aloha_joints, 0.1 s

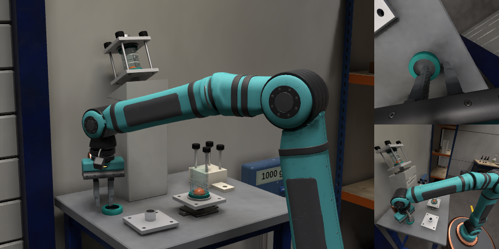R joints -43 5 101 0 74 43, 532 440 32, 0 0 -100, 0 100 0, 24. Camera -888 584 529, 95 -25 -19, -26 -97 1
[-0.752, 0.096, 1.756, -0.002, 1.286, 0.748, 0.22]

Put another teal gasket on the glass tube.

[-0.752, 0.099, 1.772, -0.002, 1.267, 0.748, 0.22]
